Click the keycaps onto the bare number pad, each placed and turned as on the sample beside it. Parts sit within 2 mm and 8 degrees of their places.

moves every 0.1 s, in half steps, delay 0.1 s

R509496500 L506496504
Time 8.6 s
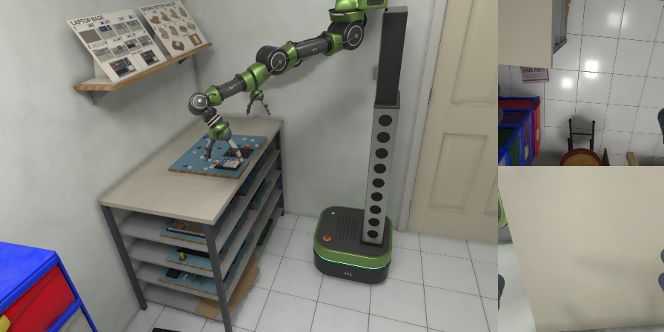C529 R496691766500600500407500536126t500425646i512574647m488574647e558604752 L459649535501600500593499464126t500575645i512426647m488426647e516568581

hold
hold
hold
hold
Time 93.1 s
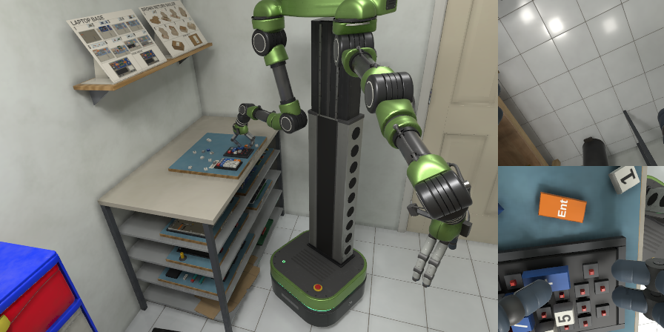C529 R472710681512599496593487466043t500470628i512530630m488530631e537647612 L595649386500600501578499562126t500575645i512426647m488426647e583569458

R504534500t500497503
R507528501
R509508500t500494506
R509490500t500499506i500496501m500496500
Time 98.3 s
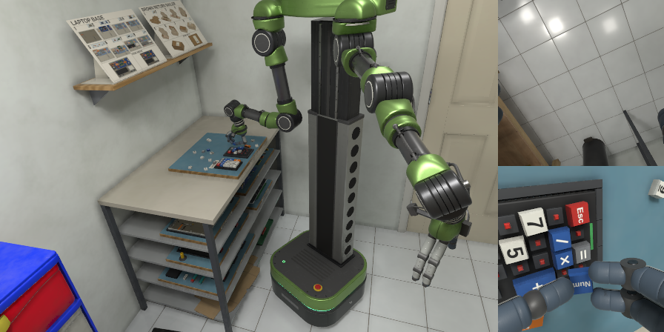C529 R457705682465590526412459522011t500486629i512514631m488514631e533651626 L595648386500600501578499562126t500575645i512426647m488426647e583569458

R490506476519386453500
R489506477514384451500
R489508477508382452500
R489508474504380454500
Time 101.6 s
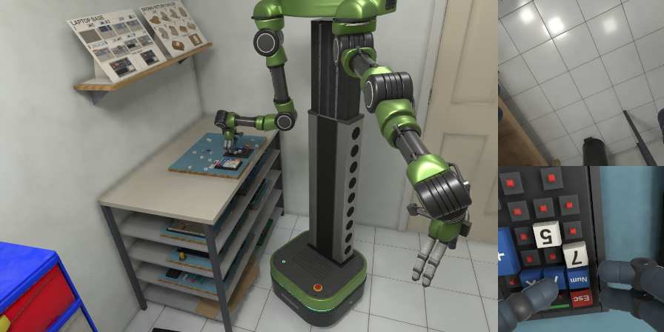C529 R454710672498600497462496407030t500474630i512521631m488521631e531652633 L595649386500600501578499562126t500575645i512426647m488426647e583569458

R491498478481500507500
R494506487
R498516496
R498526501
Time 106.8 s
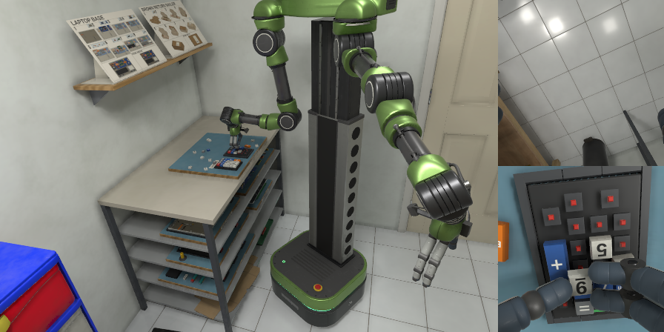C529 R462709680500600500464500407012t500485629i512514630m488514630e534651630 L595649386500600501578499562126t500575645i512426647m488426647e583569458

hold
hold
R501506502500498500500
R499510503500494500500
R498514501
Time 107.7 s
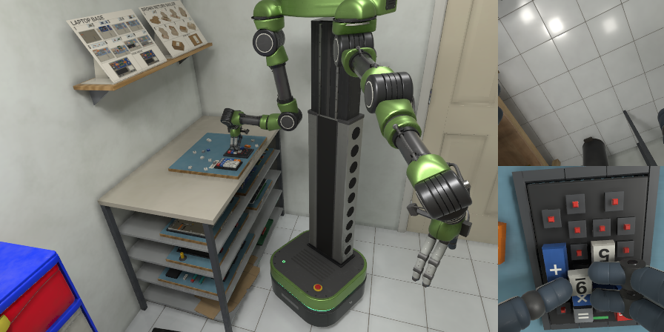C529 R462711680500600500467500406012t500485629i512514630m488514630e535651629 L595649386500600501578499562126t500575645i512426647m488426647e583569458

Rt500499500i500501500m500501500
Rt500498500i500502500m500502500
Rt500496500i500504500m500504500
Rt500495500i500505500m500505500
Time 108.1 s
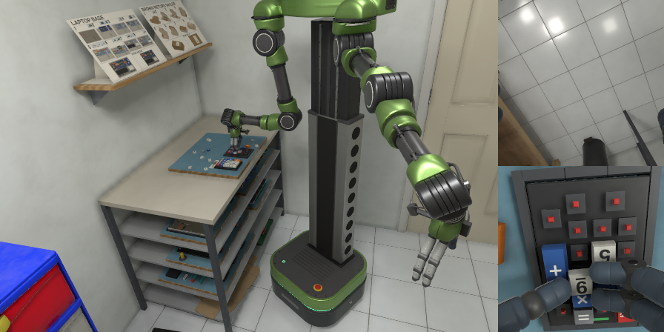C529 R462711680500600500467500406014t500484629i512515630m488514630e535651629 L595649386500600501578499562126t500575645i512426647m488426647e583569458

Rt500495500i500505500m500505500
Rm500504500
hold
hold
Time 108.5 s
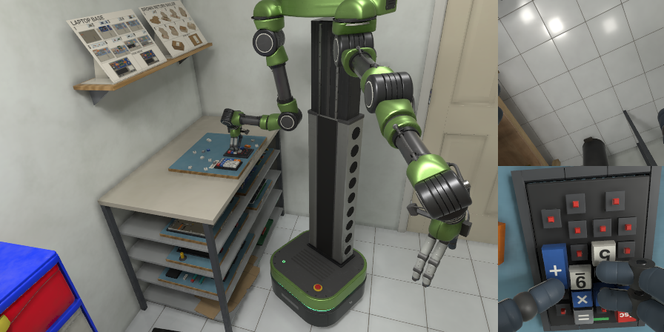C529 R462711680500600500467500406024t500479629i512520630m488520630e535651629 L595649386500600501578499562126t500575645i512426647m488426647e583569458

hold
R500494500495500503500
R498488496488500503500
R496486487481500507500
R492492475477500507500
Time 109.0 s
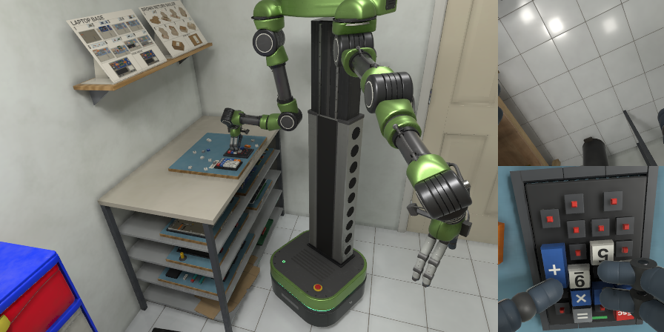C529 R462710679499600498467498406026t500478629i512521630m488521630e535651629 L595649386500600501578499562126t500575645i512426647m488426647e583569458

R494498478481500507500
R496508487
R498516496
R500526500
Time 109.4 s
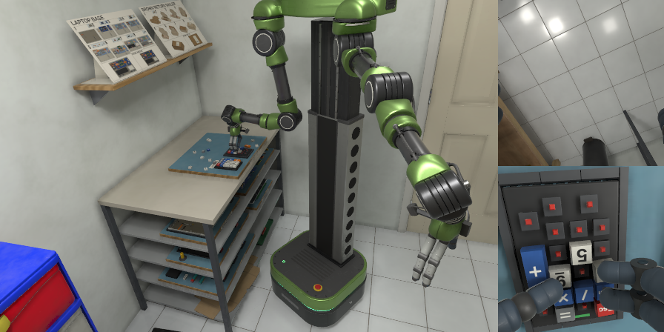C529 R461710676495599488467487406026t500478629i512521630m488521630e535651628 L595649386500600501578499562126t500575645i512426647m488426647e583569458

R499530503
R500536500t500499502
R500534500497500499500t500497503
R498526496t500496505
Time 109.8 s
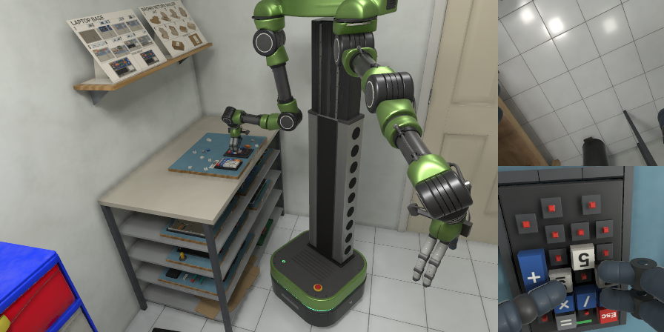C529 R461712676495599488467487406022t500481625i512521630m488521630e534651628 L595649386500600501578499562126t500575645i512426647m488426647e583569458

R498508496t500494507
R497488495t500492509
R494480496497498499500t500492509
R486478503498494501500t500492507
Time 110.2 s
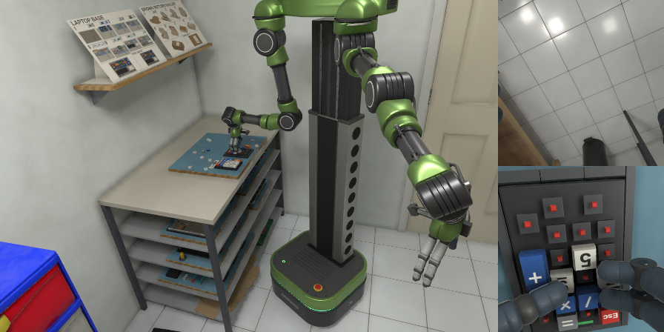C529 R461711676495599488467487406023t500481627i512521630m488521630e534651629 L595649386500600501578499562126t500575645i512426647m488426647e583569458

R465482515500484500500t500494505
R443488525504472498500t500497501
R416494537506458499500t500503497
R391498546511446499500t500504496
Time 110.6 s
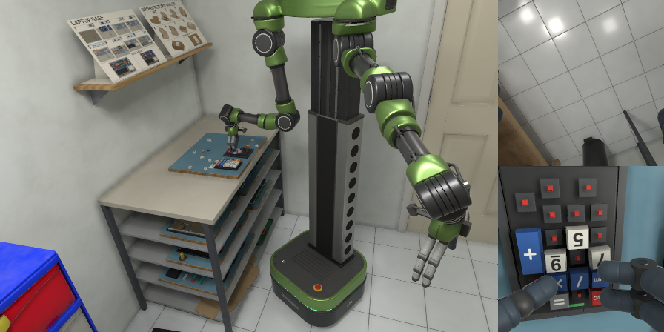C529 R456709677497599488474487404030t500473634i512521630m488521630e531652630 L595649386500600501578499562126t500575645i512426647m488426647e583569458

R376500552511440499500
R368500553512436501500t500502498
R365500553512436503500
R370500553511436504500
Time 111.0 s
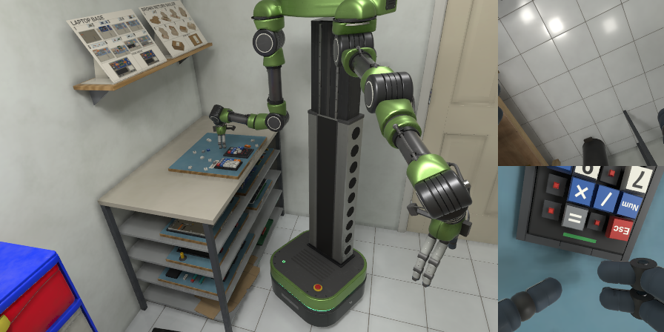C529 R438708684501600493504493400026t500477630i512521630m488521630e518653637 L595648386500600501578499562126t500575645i512426647m488426647e583569458

R387510546511444504500
R410520539509454505500
R442520526506472504500
hold
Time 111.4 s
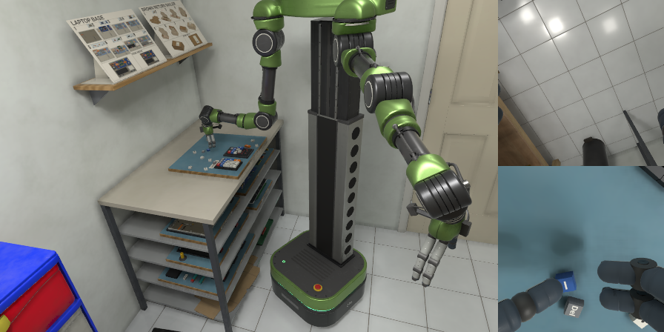C529 R420710692501600499535498406026t500478629i512521630m488521630e504653643 L595648386500600501578499562126t500575645i512426647m488426647e583570458

R490506507501494502500
hold
hold
R501500502
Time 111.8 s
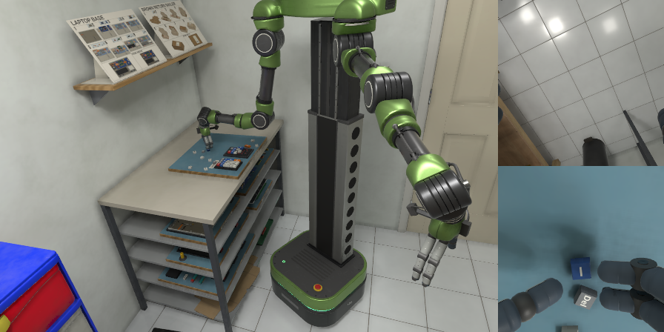C529 R416711693500600500541500409026t500478629i512521630m488521630e502652644 L595648386500600501578499562126t500575645i512426647m488426647e583570458

R501502502
R501512502
R501524502
R501530502
